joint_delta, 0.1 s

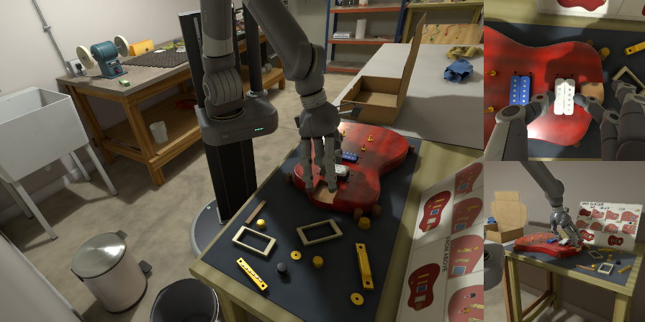R joints -15 4 8 130 2 32 55, 480 207 937, 26 21 -94, 67 -74 2, 32, tips 0 -29 176, 30 94 176, 0 27 178, -30 95 176. Torso joints 674. Base. Camera 995 -121 1386, -81 13 -58, 24 96 -11

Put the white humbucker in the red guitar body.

R490517498480461529527485t500512496i500500500m500482494r500500500 B500500500
